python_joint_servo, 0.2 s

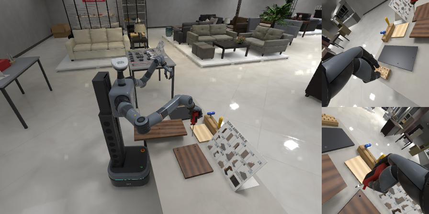R joints 63 76 -50 108 83 -63 17, 630 -218 1004, 1 -2 -100, 86 51 0, 35, tips 17 23 123, 26 75 124, 6 75 125, -15 69 121. L joints 17 56 31 121 78 -110 0, 466 402 1069, -1 0 -100, -90 43 1, 11, tips 17 -33 124, 25 -60 125, 6 -61 125, -14 -60 121. Torso joints 574. Base. Camera 354 -1254 1799, 1 83 -56, 100 -3 -1
right.servo_j([1.097, 1.321, -0.865, 1.890, 1.442, -1.091, 0.298])
right.gripper.move(0.035)
right.move_thumb(0.017, 0.023, 0.123)
right.move_index(0.026, 0.075, 0.124)
right.move_middle(0.006, 0.075, 0.125)
right.move_ring(-0.015, 0.069, 0.121)
left.servo_j([0.301, 0.973, 0.537, 2.117, 1.367, -1.919, 0.008])
left.gripper.move(0.011)
left.move_thumb(0.017, -0.033, 0.124)
left.move_index(0.025, -0.060, 0.125)
left.move_middle(0.006, -0.061, 0.125)
left.move_ring(-0.014, -0.060, 0.121)
torso.move(0.574)
base.move(0.000, 0.000, 0.000)

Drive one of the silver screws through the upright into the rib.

right.servo_j([1.097, 1.332, -0.860, 1.911, 1.440, -1.094, 0.312])
right.gripper.move(0.020)
right.move_thumb(0.024, 0.068, 0.102)
right.move_index(0.024, 0.045, 0.115)
right.move_middle(0.006, 0.055, 0.117)
right.move_ring(-0.016, 0.069, 0.121)
left.servo_j([0.288, 0.966, 0.562, 2.133, 1.374, -1.928, 0.008])
left.move_thumb(0.017, -0.033, 0.123)
left.move_index(0.025, -0.061, 0.125)
base.move(-0.007, 0.000, -0.003)
